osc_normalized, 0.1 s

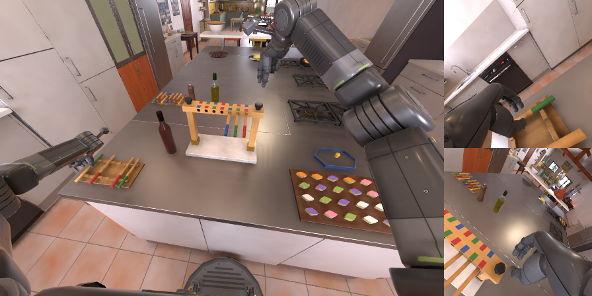R 656 -111 385, 0 0 -100, 100 5 0, 20, tips 15 29 124, 24 64 125, 7 65 126, -10 40 66, -21 39 60. L 479 679 45, 1 19 -98, -8 -98 -19, 20, tips 15 -29 125, 23 -64 126, 6 -64 125, -10 -40 66, -21 -39 59. Base. Head 4 45. Camera 74 8 604, 70 4 -71, 6 -100 0

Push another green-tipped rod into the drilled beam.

[0.000, 0.000, 0.000, 0.000, 0.000, 0.000, 0.58, 0.000, 0.000, 0.000, 0.000, 0.000, 0.000, 0.000, 0.000, 0.000, 0.000, 0.000, 0.000, 0.000, 0.000, 0.000, 0.001, -0.001, -0.016, 0.000, 0.000, 0.000, 0.59, 0.000, 0.000, 0.000, 0.000, 0.000, 0.000, 0.000, 0.000, 0.000, 0.000, 0.000, 0.000, 0.000, 0.000, 0.000, 0.000, 0.000, 0.000, 0.000, 0.000]
